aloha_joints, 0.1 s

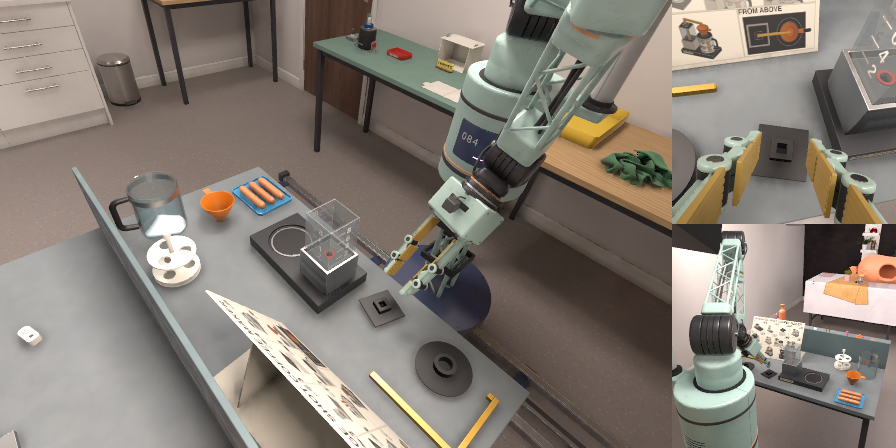R joints -28 62 143 30 -56 21, 604 152 113, 56 -17 -81, -29 -96 0, 54. Torso joints 344. Camera 1118 428 767, -53 -52 -68, -75 66 7
[-0.497, 1.087, 2.489, 0.526, -0.969, 0.367, 0.31, 0.344]

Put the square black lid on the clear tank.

[-0.483, 1.138, 2.462, 0.501, -0.989, 0.379, 0.31, 0.344]
